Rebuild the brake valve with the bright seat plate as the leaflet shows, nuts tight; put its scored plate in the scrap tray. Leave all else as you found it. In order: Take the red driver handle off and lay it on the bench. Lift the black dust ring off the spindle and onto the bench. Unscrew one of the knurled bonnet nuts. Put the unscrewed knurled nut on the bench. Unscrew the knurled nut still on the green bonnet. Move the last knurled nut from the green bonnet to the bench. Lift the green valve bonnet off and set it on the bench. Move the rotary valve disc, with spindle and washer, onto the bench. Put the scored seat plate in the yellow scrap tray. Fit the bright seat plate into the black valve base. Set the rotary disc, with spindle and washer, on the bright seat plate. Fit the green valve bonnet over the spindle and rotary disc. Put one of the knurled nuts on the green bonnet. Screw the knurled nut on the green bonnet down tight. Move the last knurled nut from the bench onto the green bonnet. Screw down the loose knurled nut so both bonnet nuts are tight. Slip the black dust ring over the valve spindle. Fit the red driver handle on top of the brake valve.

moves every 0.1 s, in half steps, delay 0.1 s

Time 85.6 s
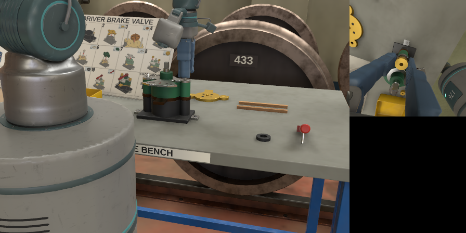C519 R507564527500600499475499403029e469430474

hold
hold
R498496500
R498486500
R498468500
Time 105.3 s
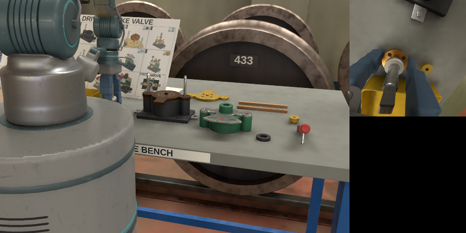C519 R447596545496599487472487405057e445449506

R499500498
hold
hold
R499496498500500500500
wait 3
R499494498
hold
hold
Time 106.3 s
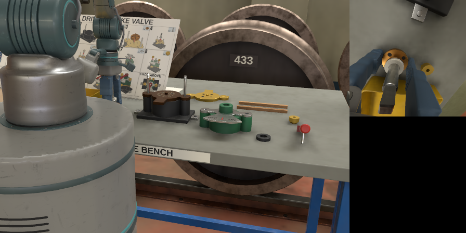C519 R447596546497599489472488405057e444449506

hold
R499498498502500499513
hold
hold
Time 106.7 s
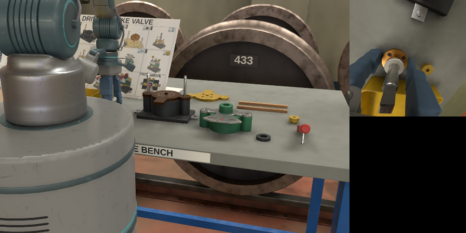C519 R447596546497599489472488405069e444449506

hold
R501494497
R501482496498500501500
R500462494
R499432496
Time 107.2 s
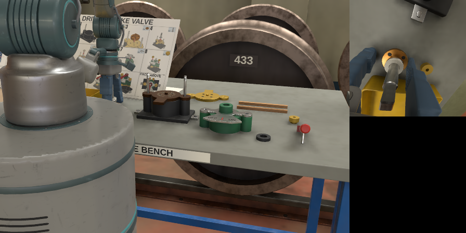C519 R447595546497599489472489405070e444448505

R499408496
R499392498
R499390498
R501396497
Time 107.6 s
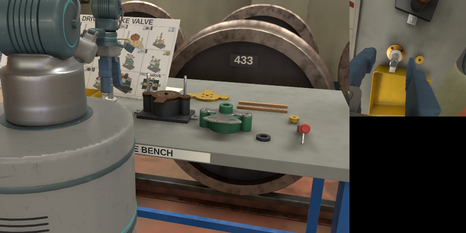C519 R447578545497599489472488405070e443438495

R504412494498502501478
R512442492500512500500
R523470486500526500500
R537492473502548499500
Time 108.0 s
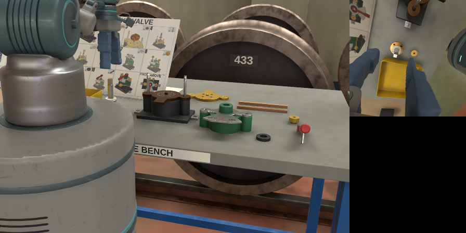C519 R448561544496599489469488406054e443430484

R552502464503566497500
R564508455504580495500
R570510454505584496500
R571510453504584496500
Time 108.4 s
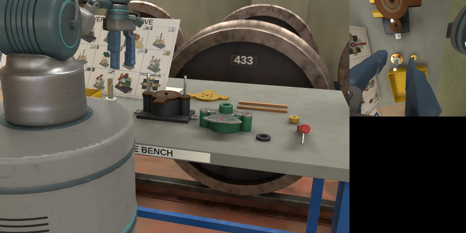C519 R457561538494600493433491427048e448427479

R570510453503584492500
R569510453502584492500
R566510454501584492500
R557510461499582494500
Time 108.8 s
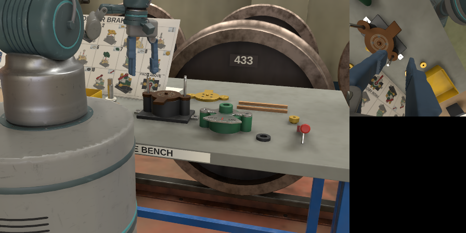C519 R472564529495600499403495478048e454425474

R546516469500574494500
R536534473500546494500
R528550478499520496500
R515554487
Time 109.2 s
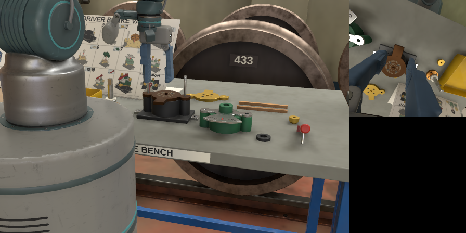C519 R482568522499600500404498526048e458426473

R507542494
R499522496
hold
hold
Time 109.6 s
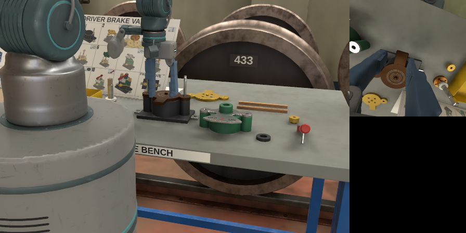C519 R485577521499600500404499528048e463430479

hold
R498500499
R498512499
R499528498
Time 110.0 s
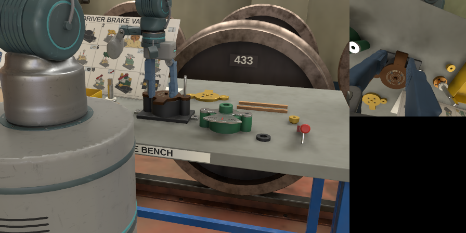C519 R484577521499600500404499528048e463430479

R499542498499500498500
R499548498
R499540496
R501526496
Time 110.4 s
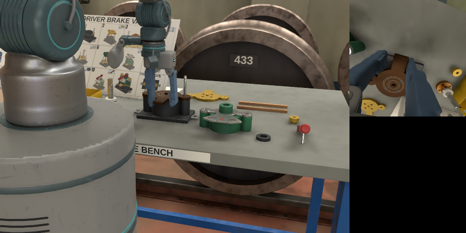C519 R485585521500600499404500528048e465435484

R501510498
hold
R499498498
R499498498502500499460
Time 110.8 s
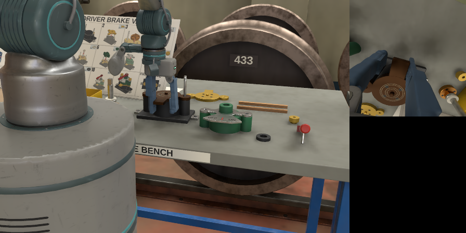C519 R485589521500600500404500528048e467437487

R499498498502500499460
R498498499500500500460
R498496499500500500470
hold
